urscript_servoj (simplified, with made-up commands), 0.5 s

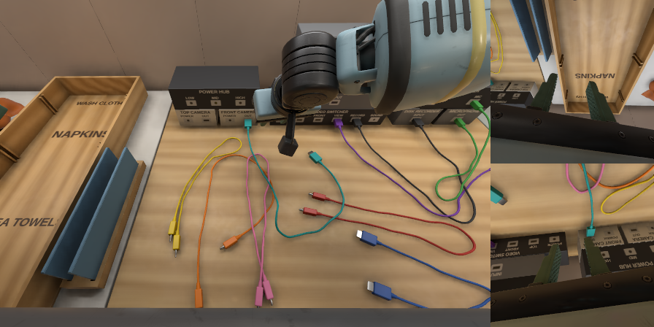R joints 144 24 -114 108 71 -62 81, 578 -63 109, 54 9 -84, -17 98 -1, 37. L joints 138 76 -78 114 99 -100 25, 461 389 236, 26 -7 -96, 26 97 0, 45. Torso joints 337. Base. Head 0 53. Camera 211 0 429, 60 0 -80, 0 -100 0
right: servoj([2.5145, 0.4127, -1.9857, 1.8804, 1.2406, -1.0808, 1.4196])
right: rq_move(170)
left: servoj([2.4094, 1.3206, -1.3572, 1.9851, 1.7241, -1.7410, 0.4296])
left: rq_move(150)
set_torso([0.337])
set_base([0.000, 0.000, 0.0000])
set_head([0.0014, 0.9241])

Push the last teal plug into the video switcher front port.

right: servoj([2.5540, 0.8508, -2.0778, 2.0697, 1.3662, -0.8786, 0.7594])
left: servoj([2.4101, 1.3198, -1.3570, 1.9830, 1.7237, -1.7425, 0.4285])
set_base([0.000, 0.000, 0.0001])
set_head([0.0015, 0.9221])
